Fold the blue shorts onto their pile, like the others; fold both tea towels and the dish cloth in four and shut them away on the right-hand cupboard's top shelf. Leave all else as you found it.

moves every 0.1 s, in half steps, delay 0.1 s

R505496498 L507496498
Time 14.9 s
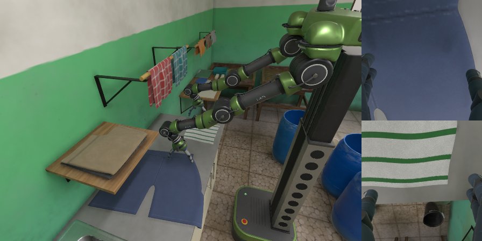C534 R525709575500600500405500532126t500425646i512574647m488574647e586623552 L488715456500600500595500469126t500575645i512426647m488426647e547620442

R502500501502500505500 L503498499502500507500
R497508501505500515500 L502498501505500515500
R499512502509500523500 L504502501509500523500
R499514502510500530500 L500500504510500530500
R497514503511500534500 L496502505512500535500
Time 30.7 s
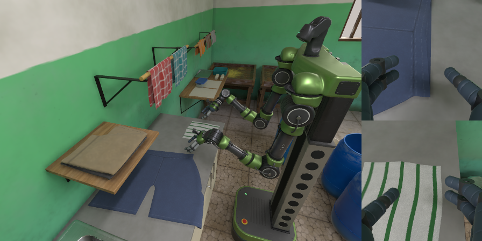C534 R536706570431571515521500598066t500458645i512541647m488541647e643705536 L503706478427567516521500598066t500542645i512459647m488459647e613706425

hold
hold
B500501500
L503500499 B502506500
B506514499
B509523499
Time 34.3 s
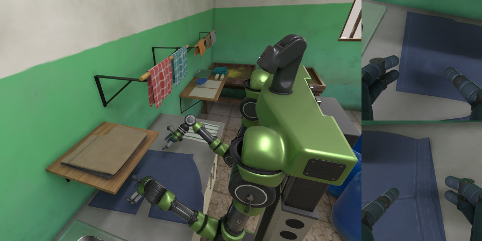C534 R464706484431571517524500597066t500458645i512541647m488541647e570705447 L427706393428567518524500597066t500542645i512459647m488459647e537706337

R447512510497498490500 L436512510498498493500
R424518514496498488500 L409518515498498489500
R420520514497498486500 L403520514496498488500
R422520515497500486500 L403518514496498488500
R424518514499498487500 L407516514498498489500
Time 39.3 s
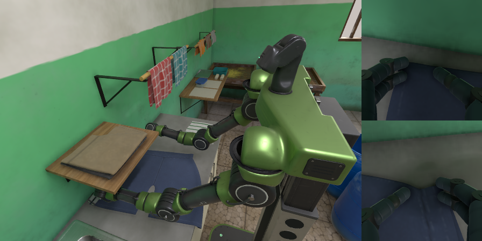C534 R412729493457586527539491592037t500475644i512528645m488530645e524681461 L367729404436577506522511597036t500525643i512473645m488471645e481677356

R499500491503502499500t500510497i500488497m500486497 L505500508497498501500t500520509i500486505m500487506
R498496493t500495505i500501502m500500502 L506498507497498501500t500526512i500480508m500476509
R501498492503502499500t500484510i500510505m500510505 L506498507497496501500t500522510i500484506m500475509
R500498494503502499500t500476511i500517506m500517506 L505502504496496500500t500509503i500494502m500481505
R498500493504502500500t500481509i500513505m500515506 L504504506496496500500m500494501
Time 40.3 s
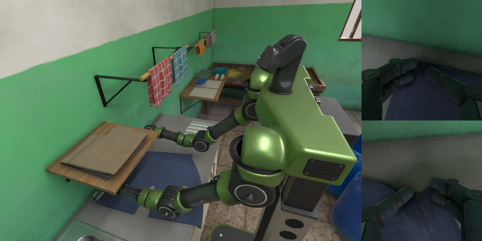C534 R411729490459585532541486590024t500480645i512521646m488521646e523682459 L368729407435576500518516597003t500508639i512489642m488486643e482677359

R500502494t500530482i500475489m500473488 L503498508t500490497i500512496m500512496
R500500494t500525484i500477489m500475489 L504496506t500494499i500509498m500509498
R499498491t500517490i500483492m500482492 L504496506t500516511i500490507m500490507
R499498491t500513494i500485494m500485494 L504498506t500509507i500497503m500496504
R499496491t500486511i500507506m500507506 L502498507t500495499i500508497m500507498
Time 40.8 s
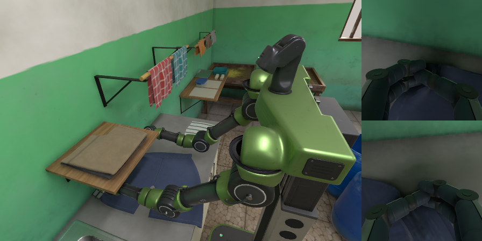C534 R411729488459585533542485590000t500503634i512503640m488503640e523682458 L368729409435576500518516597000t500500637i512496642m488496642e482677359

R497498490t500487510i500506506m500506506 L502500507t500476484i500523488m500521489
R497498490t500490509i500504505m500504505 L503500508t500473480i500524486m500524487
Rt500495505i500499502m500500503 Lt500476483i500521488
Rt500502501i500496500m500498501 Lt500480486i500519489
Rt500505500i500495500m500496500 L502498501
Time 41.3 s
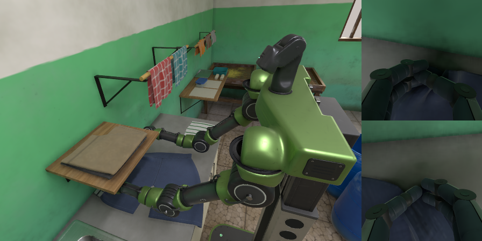C534 R410729487459585533542485590000t500492645i512508647m488508646e523682457 L369729410435576500518516597000t500498637i512501641m488500641e482676360

Rt500505500i500495500m500495500
Rt500505500i500495500 Lt500480486m500518490
R501504498t500508496i500493497m500494498
Rt500523485i500480489m500481490 Li500519489
Rt500535473i500470480m500471482 Lt500480485m500519489
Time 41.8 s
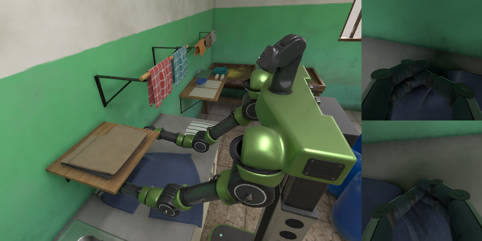C534 R410728487459585533542485590000t500496646i512504648m488505647e523682457 L369729411435576500518516597000t500497638i512501642m488500642e481676360

Rt500535472i500468479m500470481
Rt500531475i500472481 Lt500479485i500519488
Rt500522482i500481487m500480487
Rt500519484i500484489 Li500519488
hold
Lm500519488
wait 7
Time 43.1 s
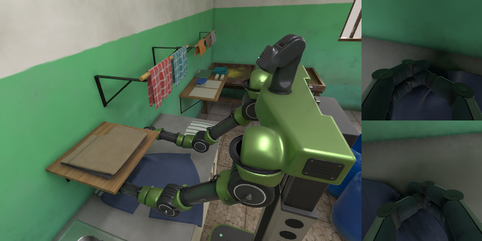C534 R410729486459585533542485590000t500511637i512489640m488492640e523682457 L369729411435576500518516597000t500497638i512502642m488501642e482676360

hold
Li500519488
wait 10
R507490498 L510490497
R511482498 L517482496
R514476497 L521474495
R516472497 L523472496
R516472497 L523472496
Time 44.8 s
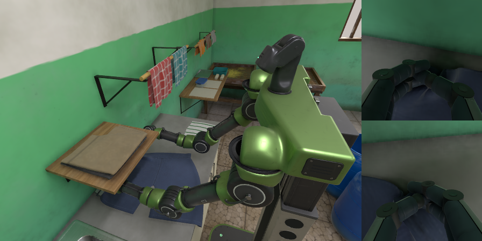C534 R411727486459585533542485590000t500511637i512489640m488492640e524683457 L371726410435576500518516597000t500497638i512502641m488501642e484679360

R514472497m500484490 L524474494
R514474497 L524474494
R514476497 L524474494
R511484498m500484489
R507490498 L510490497
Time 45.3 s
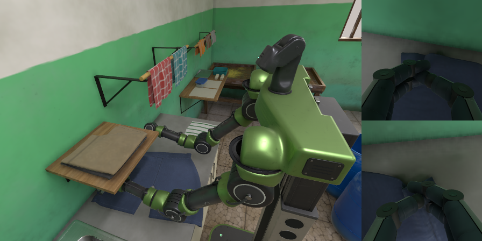C534 R414721486459585533542485590000t500511637i512489640m488492640e526684456 L376721409435576500519516597000t500496638i512503641m488501642e488683358

Rt500484508i500515507m500512506
Rt500483509i500515506m500512507 Lt500483489i500514492m500516491
Lt500488492i500509495m500511494
Ri500511505 Lt500494496i500504498m500507497
Ri500511505 Lt500499499i500500501m500503500
Rt500486506m500509504 Lt500504502i500495503m500499502 B496499500
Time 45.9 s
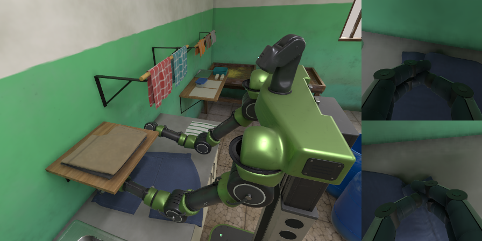C534 R414721486459585533542485590000t500508639i512494642m488496643e526685456 L376720409435576500518516597000t500496638i512504641m488500642e489683358

Lt500509504i500490505m500494503 B487497500
Ri500511505m500509505 Lt500510504i500490505m500493503 B475494501
B463490501
Rt500486506 Lt500510504i500491504 B452487501
Rm500510505 Lm500494502 B444486501
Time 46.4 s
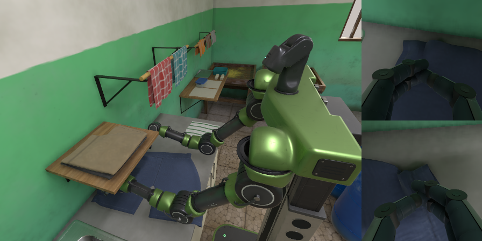C534 R423721484460585533542485590000t500507639i512494642m488495644e536685455 L385721407436577500518516597000t500500639i512501643m488497645e499684357

Lt500510503 B440485502
Rt500486505i500512506 Li500491504 B439484502
Rm500511505 Li500490504 B440484501
Rm500511506 Lt500509503m500500501 B443486501
Rt500487505 Lt500508503i500497502m500502501 B449487501
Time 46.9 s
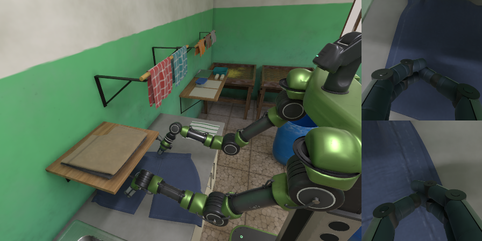C534 R453720481459585533541485590000t500506639i512494642m488494644e568685452 L416720404435576499518516597000t500504640i512498645m488492646e531683353

Ri500513506 Li500500501m500503501 B458489501
Li500502500m500503500 B468492501
Rt500488504i500513506 Lt500501501 B480495501
Lt500500501i500502499m500502499
Rm500512505
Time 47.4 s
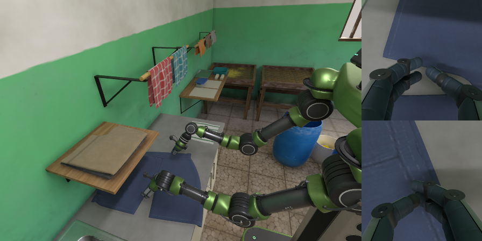C534 R478720478459585533541485590000t500505638i512492642m488493644e589684450 L440720401435576499517516597004t500514644i512493648m488494647e552683351

Rt500489503i500513506 Lt500495498i500508497m500508497
Lt500480489i500519490m500519490
Ri500513506m500512506 Lt500498501i500501500m500500501
Rt500490503i500513506m500512506 Lm500495502
Li500494503
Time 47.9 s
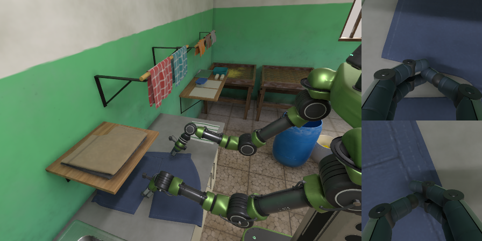C534 R477721478459585533541485590000t500504637i512491641m488491643e589685450 L439721401436577499517516597000t500508642i512501644m488501644e553683351

Lt500499501i500497501
Ri500514507 Lt500496500
Rt500491503 Lt500495500
Rt500490502i500514507 Lt500496500
Lt500488494i500511495m500511495
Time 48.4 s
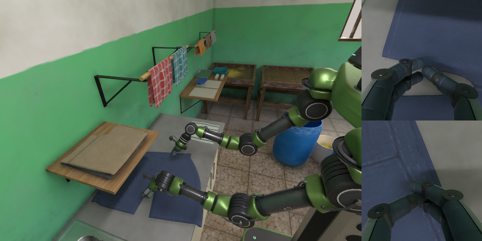C534 R477721478459585533541485590000t500503637i512490641m488490643e589684450 L439721401436576499517516597000t500508645i512496647m488496647e553683351

Lt500475483i500522487m500522487
Lt500467473i500530480m500530480
Lt500469476i500527482m500527482
Lt500475479i500523484m500523484
R503498499 L503498499t500483486i500515490m500515490
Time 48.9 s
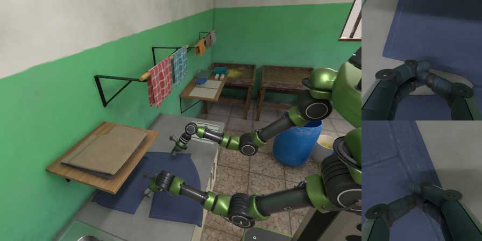C534 R477720478459585533541485590000t500501636i512489641m488489642e589685450 L440720401435576499517516597000t500493636i512508640m488508640e553683351

Li500513492m500513492
Rt500491502
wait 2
Rt500492503i500516508 Lt500484486
Li500514492m500514492
hold
Rt500494501
R507494498499498497500t500492501i500518508m500517508 L518490492494506504500t500489490i500508496m500508496
R511490498496496494500t500488502i500521509m500521508 L538480484486512510500t500502500i500496504m500496504
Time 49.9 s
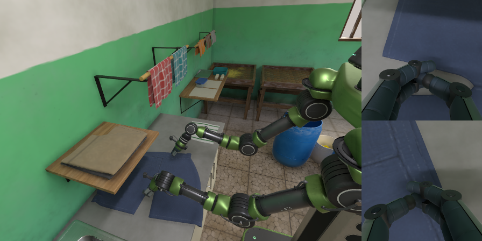C534 R477721478459585533541485590000t500501635i512488641m488488642e589685450 L440720401435576499517516597000t500493636i512510640m488510640e553683351

R515486499493496491500t500480504i500526509m500528509 L555474478481518512500t500520506i500478509m500478509
R516484497492494488500t500483505i500526510m500526510 L562470477480520514500t500515506i500483508m500483508
R516484497492494488500t500478504i500533510m500529510 L563470475479522516500t500522506i500475508m500475508
R516484497494494487500t500485504i500528511m500527511 L561470474477522515500t500516505i500482508m500482508
R515486499493494489500t500476504i500530510m500536511 L560470476477520515500t500523505i500474508m500474508
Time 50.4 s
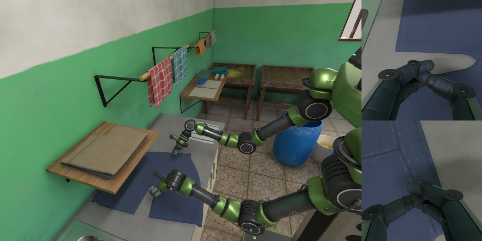C534 R480718477464589527537487592000t500499634i512488639m488487639e587683451 L450715397429570498527530592000t500497637i512508642m488508642e563691348

R516486497493494489500t500482506i500529512m500529512 L560470476477520515500t500518506i500480509m500480509
R518488498493496489500t500473506i500532512m500538512 L563478475477520515500t500523505i500473509m500473509
R518490498493496489500t500482505i500530513m500530513 L564486473477522515500t500519506i500477510m500477510
R518494498493496489500t500475506i500537513m500539513 L564494471477522515500t500525506i500473510m500473510
R518496498493494489500t500481506i500531514m500530514 L566498472478520513500t500521506i500476511m500476511
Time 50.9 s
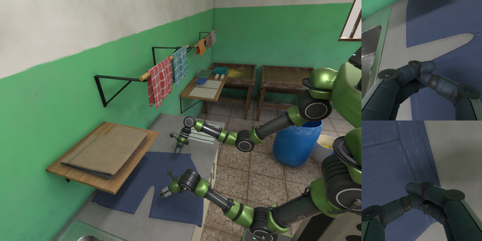C534 R483716477471593522532488594000t500497632i512488637m488488637e585680453 L463710391421561499537548580000t500500635i512510639m488510639e575698344

R518498498493494489500t500475506i500537513m500537513 L566498472478520513500t500525506i500468511m500468511
R518496498493494491500t500480506i500531513m500531513 L566498474479520516500t500522506i500474511m500474511
R518494498495496492500t500475506i500538513m500537513 L564498471477522515500t500525505i500472510m500472510
R518494498495496492500t500478507i500532514m500531514 L566498472477522515500t500522506i500471512m500471512
R518496498493496489500t500474507i500538514m500538514 L566498472477522515500t500526506i500467512m500468512
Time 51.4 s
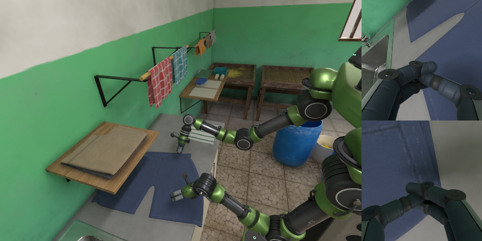C534 R487716477477596516527491596000t500497632i512488636m488488636e584679455 L477709385415552503542565564000t500502634i512511638m488511638e589703337

R518496498493496489500t500476508i500532514m500532514 L566500472477520515500t500522507i500470513m500470513
R518498498493494489500t500472508i500539514m500538514 L564498471477520515500t500526506i500467512m500467512
R518496498495494492500t500476508i500532514m500532514 L564498471477520515500t500523506i500467513m500467513
R518496498493494491500t500471508i500539514m500538514 L564498471479522516500t500527506i500467512m500467512
R518496498493496491500t500478506i500525509m500531513 L566498472479522516500t500523507i500466514m500466514
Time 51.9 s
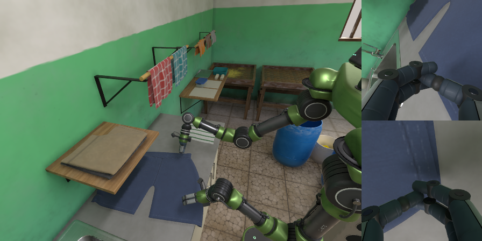C534 R491715476484598511523493597000t500494633i512496640m488490637e583677456 L491709379410544509543579544000t500503633i512512637m488512637e604706330

R516498497495496490500t500490502i500515501m500518502 L562504472479520516500t500527507i500462513m500462513
R515500499495496492500t500498502i500506499m500508499 L557512474477520515500t500522507i500468513m500468513
R515502499495496492500t500491503i500513499m500514499 L554518476477520515500t500527507i500462513m500462513
R515504501495496492500t500499503i500504499m500504499 L552520477478520513500t500523508i500469514m500469514
R515504499497496492500t500492502i500510499m500510499 L552520477480520514500t500527508i500465513m500465513
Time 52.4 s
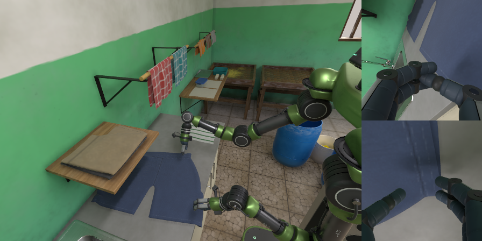C534 R494715476491599505519497598046t500467642i512530649m488530649e581675458 L505711373408535518538590521000t500504633i512511636m488511636e620705322

R515504501497496492500t500499502i500503499m500503499 L552520477480520514500t500523508i500465514m500465514
R515504499497496492500t500490501i500511499m500511499 L552520477480520514500t500528508i500465513m500465513
R515504499495496492500t500498501i500502499m500502499 L552520477480520514500t500524508i500465514m500465514
R513504499494496493500t500491500i500509499m500509499 L551520479480520514500t500528508i500465513m500465513
R513504501494496493500t500494500 L551522479480520514500t500536508i500458513m500458513
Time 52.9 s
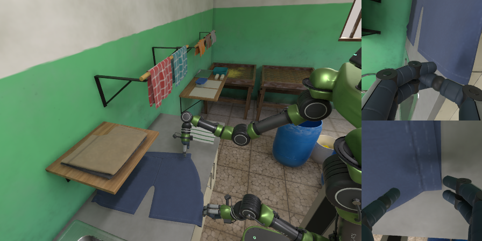C534 R497717476497600502516499599061t500460645i512538647m488538648e580674459 L516716369408529528530595502000t500504633i512511636m488511636e635702314

R513508501 L546534481485514511500t500541508i500449514m500449514
R511514500t500498501m500503499 L538550484t500535506i500459508m500459508
R511518498501500498500 L532564489t500514502i500478500m500478500
R509518499 L530568490t500504502
R507514498 L521550491i500495498m500495498
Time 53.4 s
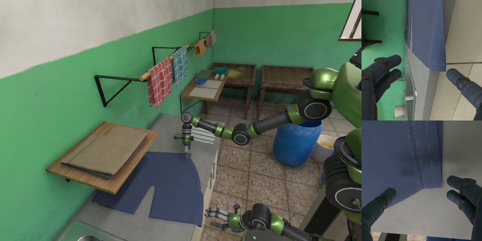C534 R499720476500600500514500599073t500454645i512544647m488544647e581673460 L524725366409526532524597492068t500545642i512460649m488460649e646696307

L513526494t500499502
L505508498t500499501i500500499m500500499
Lt500498501
hold
Lt500499501
R501504496 L493504502i500501499m500501499
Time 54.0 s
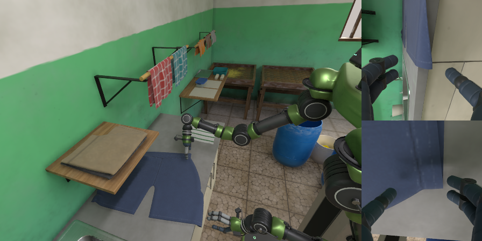C534 R500721476500600500514500599073t500454645i512544647m488544646e581674460 L526730365409526532524597492068t500543644i512458648m488458648e648695306

R500510496 L481508504501500503500
R497516492 L474512507500500504500t500499501
R495518492 L470514506500502504500
R495518492 L470514506500502504500
R497518490 L470514506
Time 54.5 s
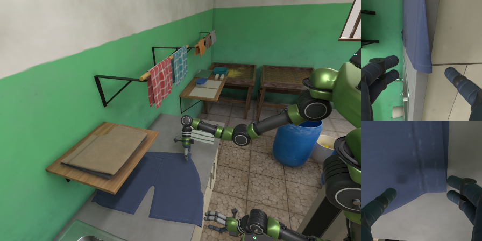C534 R499724475500600500514500599073t500454645i512544647m488544646e581674459 L522733366409524533522597492066t500542646i512459647m488459647e646697308

R499518491 L472514506501500503500
R499518491 L472514506503500503500
R498514495 L476510506
R499510497 L481506506501500503500
R501506498 L483500506
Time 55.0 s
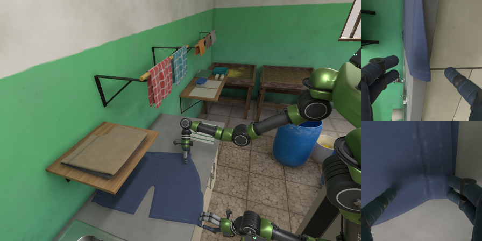C534 R498728474500600500514500599073t500454645i512544647m488544646e581674458 L515736367408521534520598493066t500542646i512459647m488459647e641699312

R503504499 L485498505
R503504499 L488496504
R503506499 L488496504
R503506499 L487496506
R503506499 L485498505
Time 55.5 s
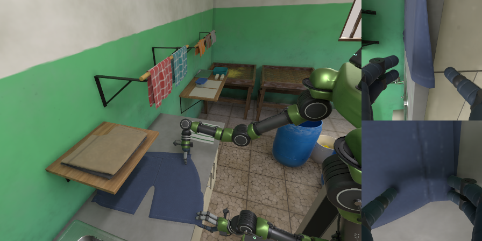C534 R498729474500600500514500599073t500454645i512544647m488545646e580674458 L512735368408521533519598493066t500542646i512459647m488459647e638701314

R503506499
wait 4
Rt500501500m500499501
hold
hold
hold
Rt500503500i500498500m500497500 Lt500498500i500502500m500502500
Rt500508500i500495500m500495500 Lt500495500i500504500m500504500
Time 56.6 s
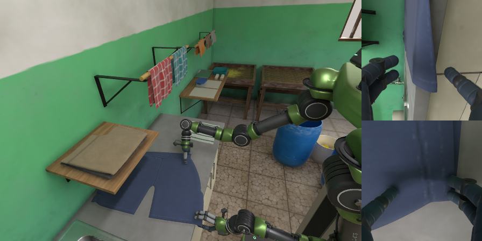C534 R498730473500600501515499599073t500455645i512544647m488544647e580674458 L510735369408521533520598493066t500542646i512459647m488459647e636701315

Rt500515498i500488499m500489499 L502498501t500498500i500502500m500502500
Rt500520496i500483498m500484498
Rt500516498 Lt500499500
Rt500509499i500490499m500490499 Lt500495500i500503500m500503500
Ri500494500m500494500 Lt500498500
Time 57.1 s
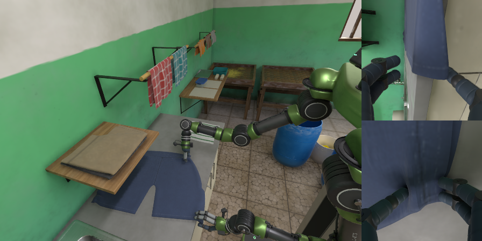C534 R498730474500600501514499599039t500474643i512530645m488530645e580674458 L510735369408521533520598493061t500539646i512461647m488461647e636701315

Rt500498501i500499501m500499501 L503496499t500497500i500503500m500503500
Rt500492502i500505502m500505502 Lt500490498i500509499m500509499
Rt500488502i500510502m500510502 Lt500499500i500502500m500502500
Rt500489502i500510502m500510502
Ri500510501m500510501
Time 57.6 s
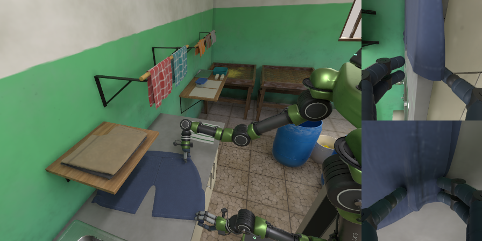C534 R498730473500600501514499599047t500467645i512531646m488531646e580674458 L510735369408521533520598493047t500532645i512468646m488468646e636701315

Ri500508500m500508500 Li500498500m500498500
Rt500498500i500507501m500507501 Lt500501500
Rt500501500i500503501m500503501 Lt500499500i500501500m500501500
Rt500506499i500495500m500495500 Lt500495499i500504500m500504500
Rt500513498i500488499m500488499 L503498499t500498500i500502500m500502500
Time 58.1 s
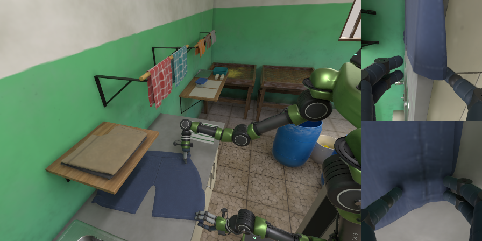C534 R498730473500600501514499599058t500463646i512538647m488539647e580674458 L510735369408521533520598493052t500535646i512466647m488466647e636701315

Rt500519495i500483497m500483497
Rt500518495i500483497m500483497 Lt500499500i500502500m500502500
Rt500511498i500489499m500489499 Lt500496499i500503499m500503499
Rt500503501m500495501 L503496499t500499500i500502500m500502500
Rt500499502i500498501m500499501 Lt500495499i500504499m500504499
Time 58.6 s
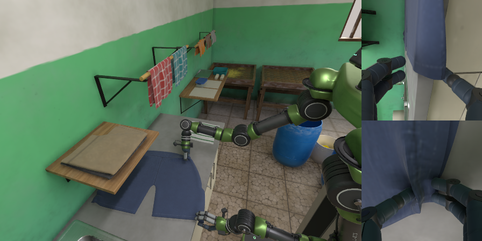C534 R498730474500600500514500599021t500483642i512521644m488520644e580674458 L510735369408521533520598493045t500531645i512469646m488469646e636701315

Rt500494502i500503501m500504501 Lt500499500i500502500m500502500
Rt500489503i500508502m500508502 Lt500494499i500504499m500504499
Rt500488502i500509502m500510502 Lt500500501i500500501m500500501
Rt500489502i500509502m500510502
Rt500492501i500508501m500509501 Li500499501m500499501
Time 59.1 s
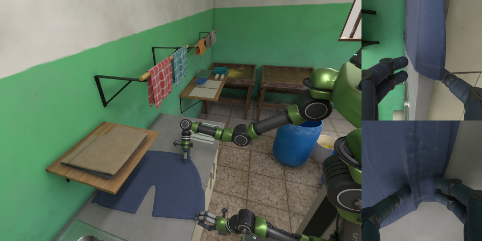C534 R498730473500600500514500599033t500474645i512525646m488524646e580674458 L510734369408521533520598493038t500527645i512473646m488473646e637701315

Rt500494501i500507501m500507501 Lt500501500
Ri500506501m500506501
Rt500502499i500499500m500499500 L502498501t500498499i500502499m500502499
Rt500512498i500491499m500491499 Lt500493499i500505499m500505499
Rt500519495i500485497m500485497 L503498499t500498500i500502500m500502500
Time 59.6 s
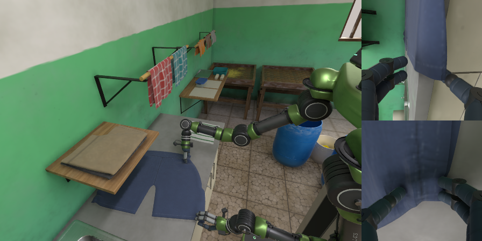C534 R498730473500600500514500599045t500468645i512531646m488531646e580674458 L510734369408521533520598493039t500528645i512472646m488472646e637701315

Rt500519494i500485496m500485496 L503498499t500492498i500507499m500507499
Rt500516495i500486497m500486497 Lt500501500i500499500m500499500
Rt500507499i500493499m500493499 L503498499t500495499i500504499m500504499
Rt500502501i500496501m500497501 Lt500500502i500501501m500501501
Rt500498503i500500502m500500502 L504498500t500497500i500503500m500503500
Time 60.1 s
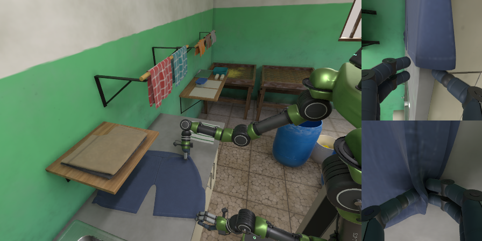C534 R498730473500600500514500599008t500489640i512514643m488514643e580674458 L511734369408521533520598493030t500523644i512476646m488476646e637701315

Rt500497503i500501502m500501502 Lt500490497i500508498m500508498
Rt500496503 L503498499t500501500i500501500m500501500
hold
Ri500502501m500502501 Lt500504502i500498501m500498501
Rt500497501i500504501m500504501 L502498501t500496500i500502500m500502500
